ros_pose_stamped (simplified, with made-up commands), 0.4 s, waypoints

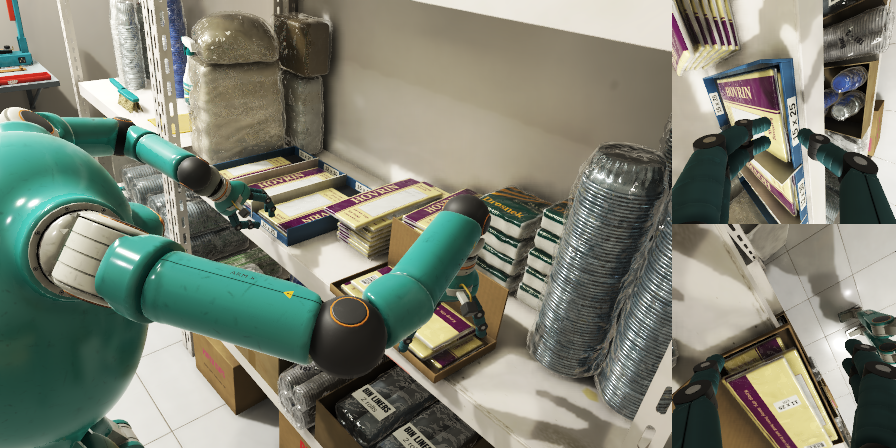R 510 -434 944, 1 1 -100, -90 43 0, 126, tips 0 -76 145, 12 74 146, -12 74 146. L 505 151 905, 72 3 -69, -69 18 -70, 28, tips 0 23 145, 12 -22 146, -12 -22 146. Base. Camera -99 -860 1564, 56 67 -50, 78 -62 5
right_pose: {position: {x: 0.5104, y: -0.4345, z: 0.9442}, orientation: {x: -0.535, y: 0.845, z: 0.003, w: 0.007}}
right_gripper: {position: 0.1261}
right_thumb: {thumb_x: 0.0000, thumb_y: -0.0756, thumb_z: 0.1454}
right_index: {index_x: 0.0115, index_y: 0.0739, index_z: 0.1465}
right_middle: {middle_x: -0.0115, middle_y: 0.0736, middle_z: 0.1464}
left_pose: {position: {x: 0.5054, y: 0.1507, z: 0.9052}, orientation: {x: -0.593, y: 0.704, z: -0.238, w: 0.310}}
left_gripper: {position: 0.0284}
left_thumb: {thumb_x: 0.0000, thumb_y: 0.0234, thumb_z: 0.1453}
left_index: {index_x: 0.0115, index_y: -0.0222, index_z: 0.1464}
left_middle: {middle_x: -0.0115, middle_y: -0.0220, middle_z: 0.1465}
base: {forward: 0.0000, left: 0.0000, turn_left: 0.000}

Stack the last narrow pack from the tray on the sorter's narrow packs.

right_pose: {position: {x: 0.5106, y: -0.4345, z: 0.9444}, orientation: {x: -0.535, y: 0.845, z: 0.003, w: 0.007}}
right_thumb: {thumb_x: 0.0000, thumb_y: -0.0755, thumb_z: 0.1454}
right_index: {index_x: 0.0115, index_y: 0.0741, index_z: 0.1470}
right_middle: {middle_x: -0.0115, middle_y: 0.0739, middle_z: 0.1467}
left_pose: {position: {x: 0.5031, y: 0.1451, z: 0.9096}, orientation: {x: -0.599, y: 0.708, z: -0.224, w: 0.301}}
left_gripper: {position: 0.0321}
left_thumb: {thumb_x: 0.0000, thumb_y: 0.0264, thumb_z: 0.1453}
left_index: {index_x: 0.0115, index_y: -0.0252, index_z: 0.1464}
left_middle: {middle_x: -0.0115, middle_y: -0.0250, middle_z: 0.1465}
base: {forward: 0.0001, left: 0.0000, turn_left: 0.000}
